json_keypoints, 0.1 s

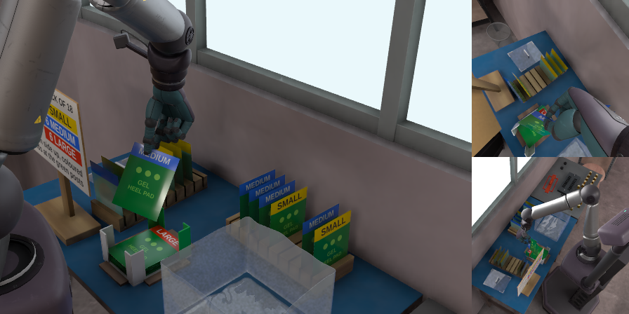R 378 205 204, -50 -21 -84, 65 55 -53, 0, tips 15 38 123, 16 54 124, 7 45 64, -10 42 57, -22 42 52. Base. Camera 51 -711 707, 43 77 -48, 87 -49 1
{"arm": {"points": [438.6, 230.0, 304.4, 371.6, 199.5, 209.1, 384.6, 210.5, 198.6], "thumb": [15.3, 38.5, 122.9], "index": [16.5, 53.9, 124.3], "middle": [6.8, 44.6, 64.2], "ring": [-10.5, 42.3, 57.4], "little": [-21.8, 41.6, 52.0]}, "base": [0.0, 0.0, 0.000]}

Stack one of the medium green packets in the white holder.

{"arm": {"points": [440.9, 220.0, 292.2, 369.5, 198.2, 197.7, 384.5, 205.9, 186.8], "thumb": [15.2, 42.1, 121.7], "index": [17.1, 50.3, 123.0], "middle": [6.8, 44.6, 64.0], "ring": [-10.7, 42.6, 57.4], "little": [-21.4, 41.6, 51.9]}}
